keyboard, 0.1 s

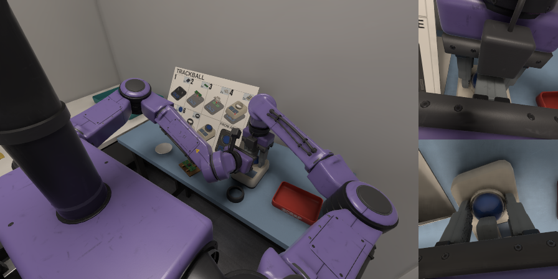R 153 494 522, 0 100 0, 70 0 -72, 50. L 148 459 519, 67 34 66, 70 0 -72, 0. Base. Camera 1348, -1 61 79, 100 2 0

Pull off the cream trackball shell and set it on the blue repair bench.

R> x11 L> a1
